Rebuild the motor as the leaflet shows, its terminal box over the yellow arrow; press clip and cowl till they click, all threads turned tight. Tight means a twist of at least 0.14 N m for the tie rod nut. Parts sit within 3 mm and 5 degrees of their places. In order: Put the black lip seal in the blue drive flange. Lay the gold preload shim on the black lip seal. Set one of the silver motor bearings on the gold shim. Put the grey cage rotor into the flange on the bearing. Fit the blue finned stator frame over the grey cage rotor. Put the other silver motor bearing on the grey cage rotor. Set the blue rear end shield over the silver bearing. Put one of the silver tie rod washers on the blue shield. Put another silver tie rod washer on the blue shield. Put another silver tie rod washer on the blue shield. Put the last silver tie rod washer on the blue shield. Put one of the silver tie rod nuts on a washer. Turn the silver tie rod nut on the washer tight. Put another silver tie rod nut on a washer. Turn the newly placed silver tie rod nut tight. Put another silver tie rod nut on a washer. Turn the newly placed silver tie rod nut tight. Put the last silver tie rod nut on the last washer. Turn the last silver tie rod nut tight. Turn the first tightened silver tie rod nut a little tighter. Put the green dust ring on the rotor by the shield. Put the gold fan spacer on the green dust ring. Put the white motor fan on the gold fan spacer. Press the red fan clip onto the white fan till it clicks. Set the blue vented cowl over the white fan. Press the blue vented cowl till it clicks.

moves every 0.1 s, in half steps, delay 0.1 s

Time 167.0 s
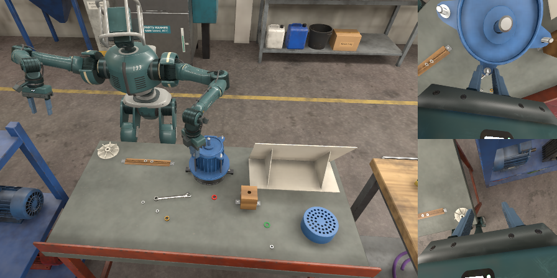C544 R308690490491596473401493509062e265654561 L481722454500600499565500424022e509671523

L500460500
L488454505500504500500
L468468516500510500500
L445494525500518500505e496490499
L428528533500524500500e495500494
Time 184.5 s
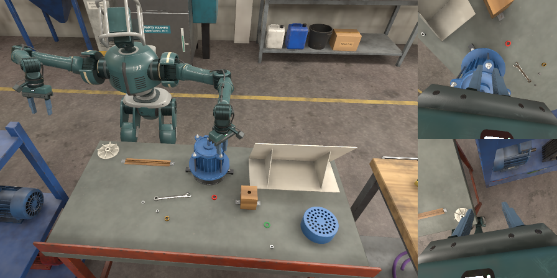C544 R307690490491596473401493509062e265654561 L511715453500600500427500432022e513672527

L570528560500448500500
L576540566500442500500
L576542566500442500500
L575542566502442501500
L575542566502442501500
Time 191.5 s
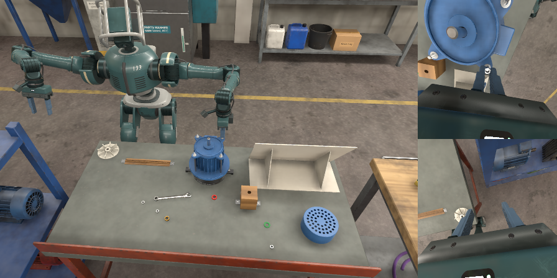C544 R307690490491596473401493509062e265654561 L513720481501600500507500600012e525680553

L502504501500580500500
L502504501502596501500
L502504501500600500500
L502504501500604500500
L504504501502602499500
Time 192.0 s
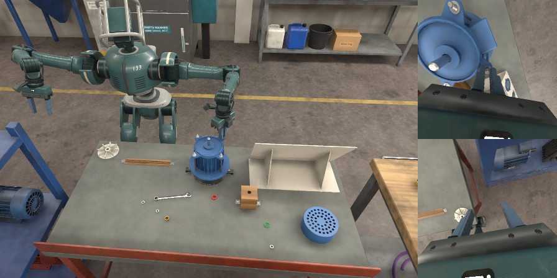C544 R307690490491596473401493509062e265654561 L513720481500600499575500566012e525681554

L504504501501600498500
L504504501500600500500
L504504501502602499500
L504504501501602498500
L504504501500602500500
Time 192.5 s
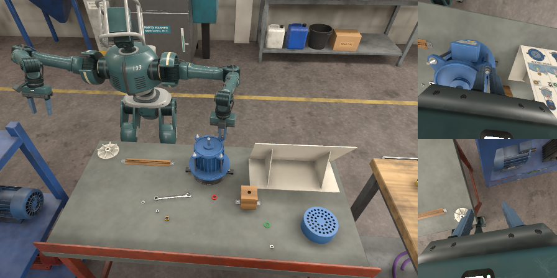C544 R307690490491596473401493509062e265654561 L513720481500600500597500476012e525681553

L504504501501602498500
L504504501501602498500
L504504501502600499500
L504504501501600498500e499494502
L504504501500602500500
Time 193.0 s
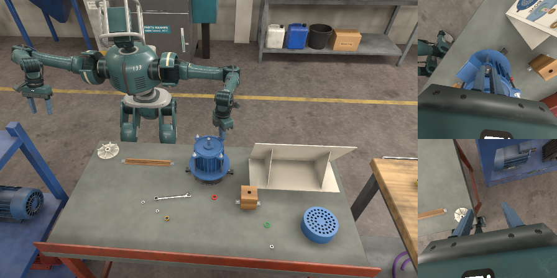C544 R307690490491596473401493509062e265654561 L512720481500600500536500407012e525681553

L506504502500602500500
L506504502501600498500
L504504499501600498500
L504504499501600498500
L504504499501602498500
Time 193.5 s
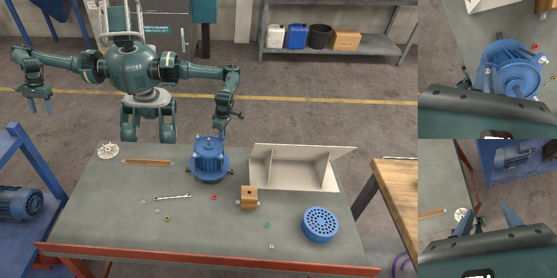C544 R307690490491596473401493509062e265654561 L512720481500600500445500417012e525681554

L504502499500602500500
L504502499500602500500
L504502499501596498500
L504502499501560498500
hold
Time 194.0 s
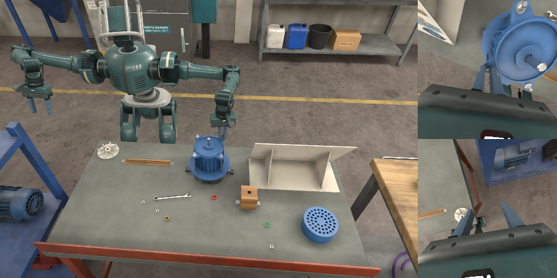C544 R307690490491596473401493509062e265654561 L513720481500600500400500491012e525681553

L504502499500504500500
hold
hold
L504502499501498498510
L504502499501498498507
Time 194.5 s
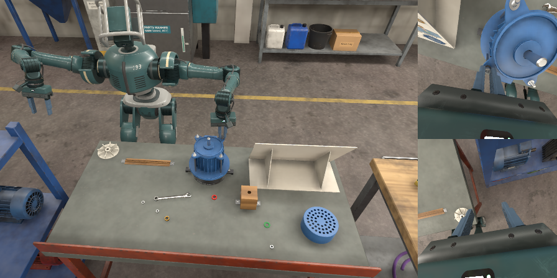C544 R307690490491596473401493509062e265654561 L513720481500600500400500495012e525681553

L502502499500500500500
hold
hold
hold
L500498500500492500500
L498498499500456500500
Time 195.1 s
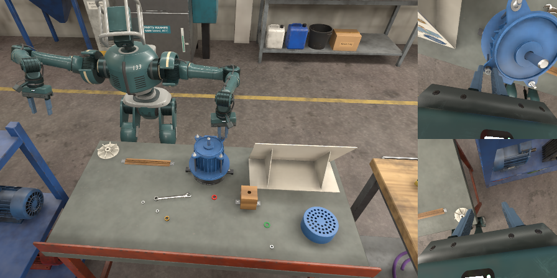C544 R308690490491596473401493509062e265654561 L513721481500600500400500494019e525681553

L498500499500416500500
L500500500500398500500
L500500500498394499500
L500500500500394500500
L500500500500396500500
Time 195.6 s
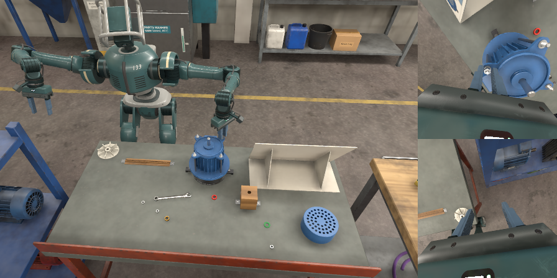C544 R308690490491596473401493509062e265654561 L513721481500600500436500423019e525681553

L500500500500394500500
L500500500500394500500
L500500500500394500500
L500500500501394498500
L500500500500396500500
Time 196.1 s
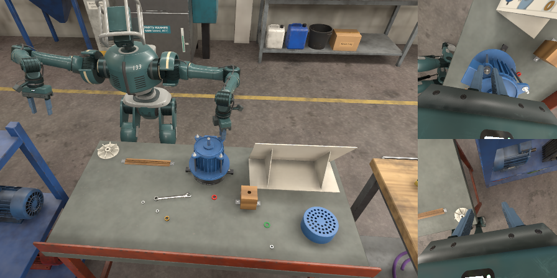C544 R308690490491596473401493509062e265654561 L513720481500600500531500405019e525682553

L500500500500394500500
L500500500500392500500
L500500500500394500500
L500500500500394500500
L500500500500394500500
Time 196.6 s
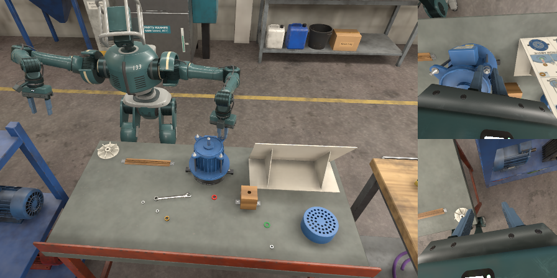C544 R308690490491596473401493509062e265654561 L513720481501600500597499476019e525682553

L500500500498394499500
L500500500498396499500
Re499500502 L500500500500394500500e499492502
L500500500500392500500
L500498500500394500500
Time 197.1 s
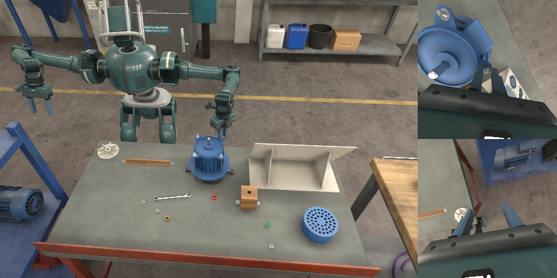C544 R308690490491596473401493509062e265654561 L513720481501600500572500569019e525681553

L499502502500394500500
L500500500500396500500
L502500501500396500500
L500500500498394499500
L500500500498400499500
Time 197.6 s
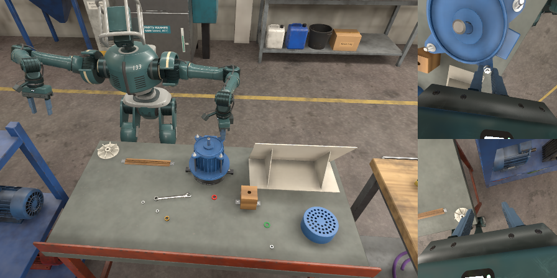C544 R308690490491596473401493509062e265654561 L513720481500600500480500598019e525681553

L500500500500438500500
hold
L500500500500498500500
L500500500500500500497
hold
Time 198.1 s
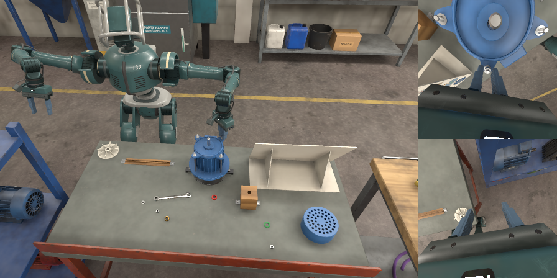C544 R308690490491596473401493509062e265654561 L513720481501600500446500584017e525681553

L500500500500500500484
hold
hold
hold
L501500498500508500500
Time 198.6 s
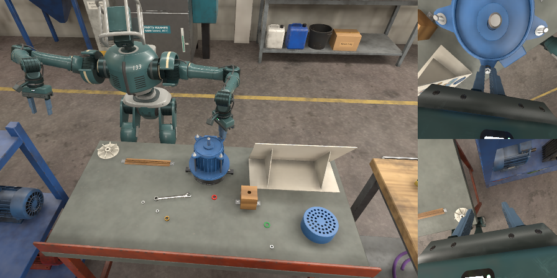C544 R308690490491596473401493509062e265654561 L513721481500600500446500584012e525681553

L501500498500546500500
L501500498500586500500
L500500500500604500500
L500500500500608500500
L500500500500606500500
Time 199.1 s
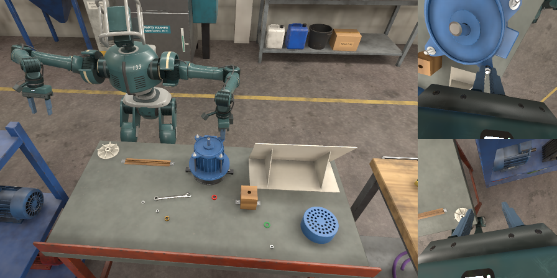C544 R308690490491596473401493509062e265654561 L513721481501600500507500600012e525682553

L500500500500604500500
L500500500502608501500
L500500500502608501500
L499500502500606500500
L501500502500606500500
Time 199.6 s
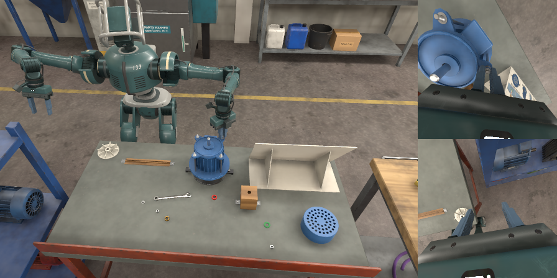C544 R308690490491596473401493509062e265654561 L513721481501600500588500547012e525682553

L501500502502606501500
L501500502502606499500
L501500502501606498500
Re499500502 L501500502500606500500e499492502
L504500501502606499500
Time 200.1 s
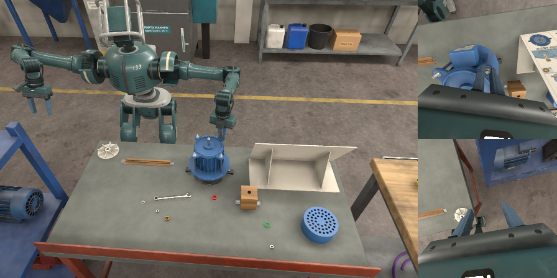C544 R307690490491596473401493509062e265654561 L513721481500600499587499450012e525682553

L504500501501606498500
L504500501500606500500
L504500501500606500500
L504498501501606498500
L504498501501608498500
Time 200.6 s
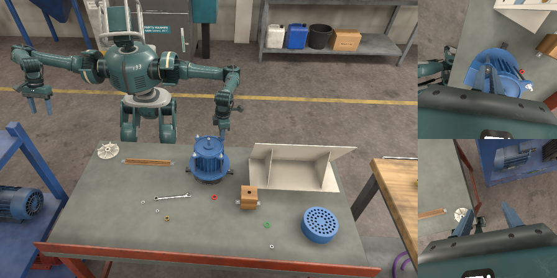C544 R307690490491596473401493509062e265654562 L512721481500600500503500400012e525681553

L504498499500606500500
L504498499500606500500
L504498499500606500500
L504498499498604499500
L502498499498606499500
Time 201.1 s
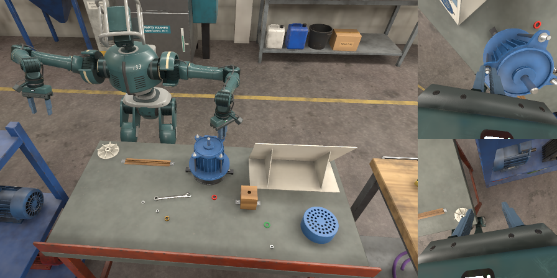C544 R307690490491596473401493509062e265654562 L513721481500600500417500444012e525682553

L502498499501600498500
L502498499500562500500
hold
L502498499498502499500
hold
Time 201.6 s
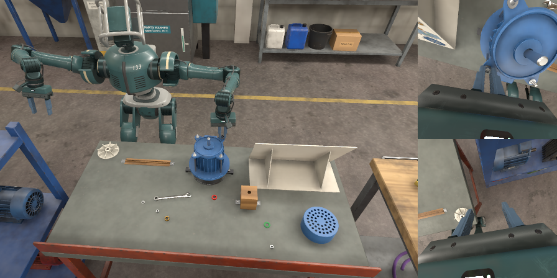C544 R308690490491596473401493509062e265654562 L513721482500600500400500499012e525682553

L502498499498498499510
L502498499498498499507
hold
L501500498500500500500
hold
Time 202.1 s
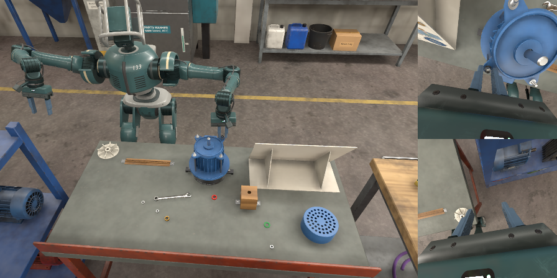C544 R308690490491596473401493509062e265654562 L513720481500600500400500499019e525682554

hold
L500500500500492500500
L500500500500454500500
L500500500500416500500
L500500500500398500500
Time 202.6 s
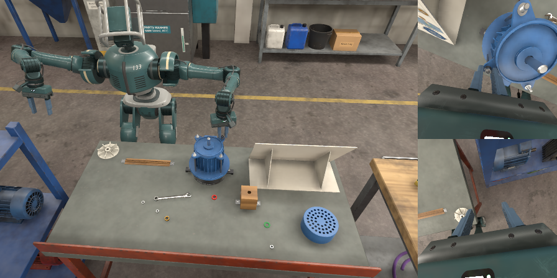C544 R308690490491596473401493509062e265654562 L513721481500600500403500476019e525682553

L500500500500394500500
L500500500500394500500
L500500500501394498500
L500500500501396498500
L498500499500394500500
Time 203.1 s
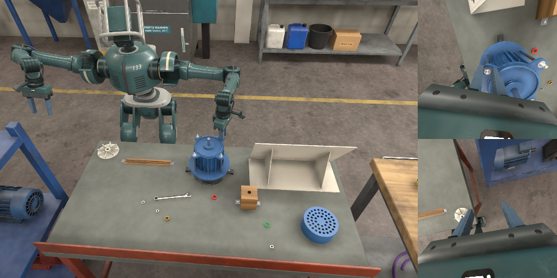C544 R308690490491596473401493509062e265654562 L513720481501600500469500405019e525682553

L498500499500394500500
L500500500498394499500
L500500500498394499500
L500500500500394500500
L500500500500396500500
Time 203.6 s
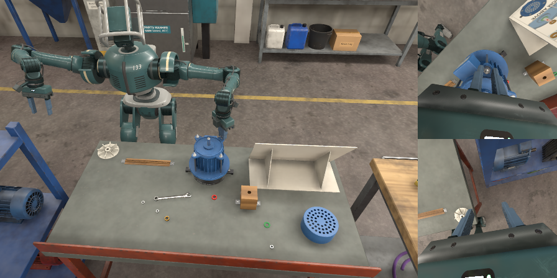C544 R308690490491596473401493509062e265654562 L513720481501600500563499423019e525682553

L500500500500394500500
L500500500500394500500
L500500500500394500500
L500500500498394499500
L500500500498394499500
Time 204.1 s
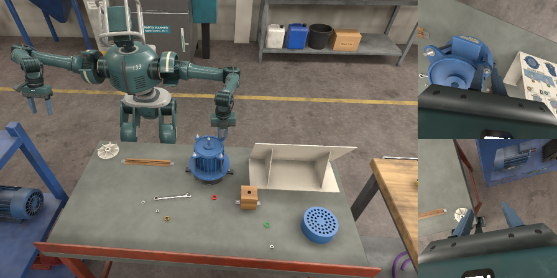C544 R308690490491596473401493509062e265654562 L513721481501600500599499512019e525683553

L500500500500394500500e499494502
L500500500500396500500
L500500500500396500500
L500500500500394500500
L500500500498392499500
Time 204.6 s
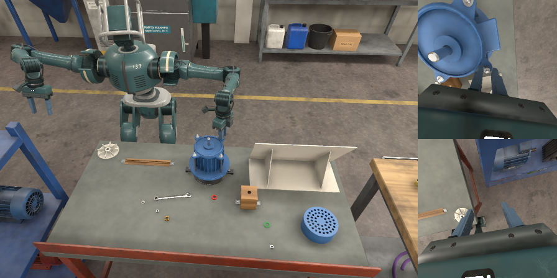C544 R308690490491596473401493509062e265653562 L513720481501600500543499590019e525682553

L500500500498396499500
L500500500500394500500
L500500500500402500497
L500502500500440500500
hold
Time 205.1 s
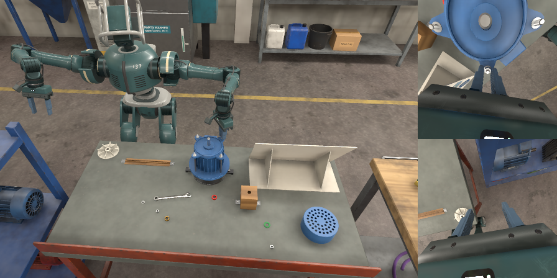C544 R308690490491596473401493509062e265653562 L513721481501600500452500588016e525682553

L500502500500496500500
hold
L500500500500500500484
hold
hold
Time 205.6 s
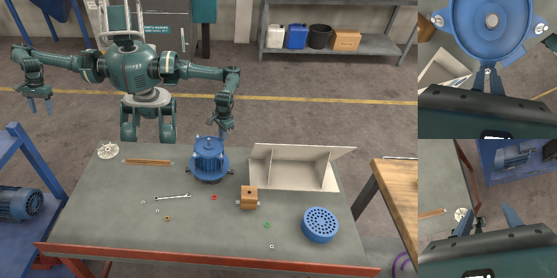C544 R308690490491596473401493509062e265653562 L513721481501600500448500586012e525682553

hold
L500500500498524499500
L500500500500568500500
L500500500500596500500
L500500500500604500500
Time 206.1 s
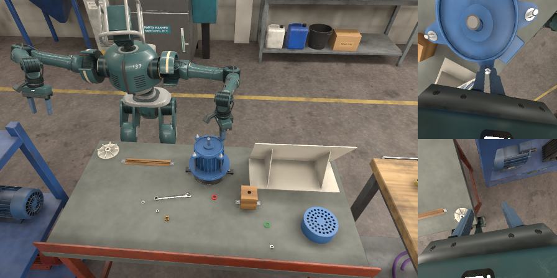C544 R308690490491596473401493509062e265653562 L513721481501600500480500598012e525682553

L500498500500604500500
L500498500500606500500
L502498501502606501500
L502498501502608501500
L502498501500606500500
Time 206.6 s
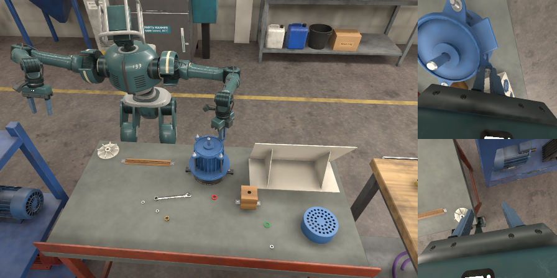C544 R307690490491596473401493509062e265653562 L513721481501600500572500569012e525682553

L502498501500604500500
L502498501500604500500
L502498501500606500500
L502498501500604500500
Re502500501 L502498501501606498500e500492500
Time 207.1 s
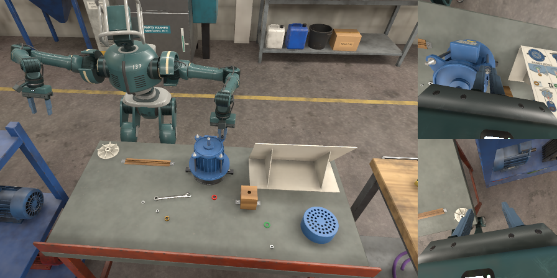C544 R307690490491596473401493509062e265653562 L513721481500600500597500476012e525683553

L502498501501606498500
L502498501500608500500
L504498501500606500500
L504498501501606498500
L504498501501604498500
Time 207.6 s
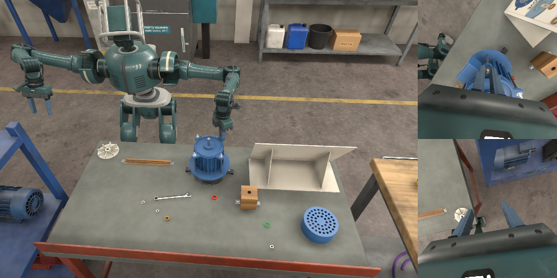C544 R307690490491596473401493509062e265653562 L513721481500600500532499405012e525682554

L504498501501606498500
L504498501501604498500
L504498499501604498500
L502498499501606498500
L502498499501604498500
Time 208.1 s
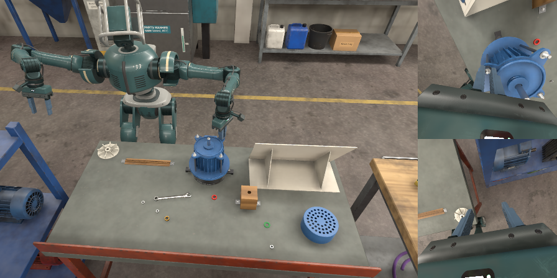C544 R307690490491596473401493509062e265653562 L513721481500600500437500422012e525682554

L502498499500606500500
L502498499500606500500
L502498499500582500500
L502498499500540500500
hold
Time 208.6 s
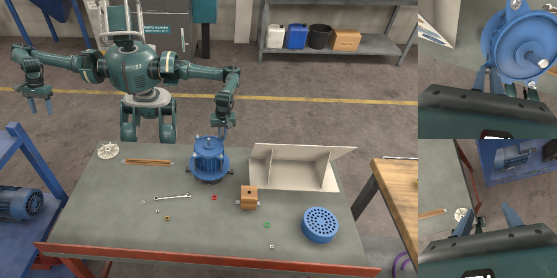C544 R308690490491596473401493509062e265653562 L513721481500600500400500498012e525682553

hold
L502498499501498498510
L502498499501498498507
hold
hold
